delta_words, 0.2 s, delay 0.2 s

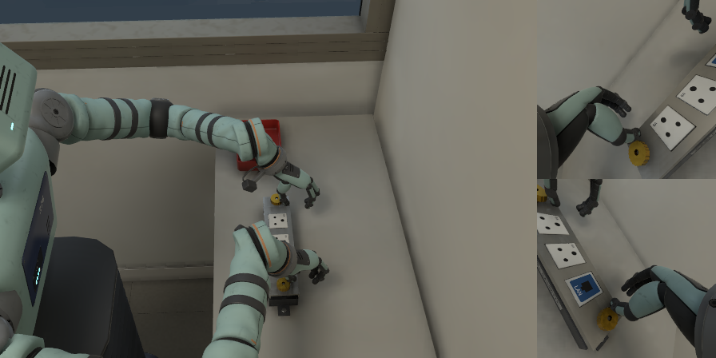R 70 953 597, 0 100 0, 93 0 36, 25, tips 22 28 101, 18 65 106, 3 66 105. L 65 953 794, 0 100 1, -100 0 2, 32, tips 12 -21 103, 18 -66 105, 3 -65 105. Base. Camera 1011, 0 74 67, 100 -1 0

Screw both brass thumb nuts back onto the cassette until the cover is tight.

R left 13 down 2 near 17 tipaway 0 open 17t485483503i500500500m500500500 L left 26 near 7 tipaway 0 open 7t502507500i500500500m500500500 B500500500
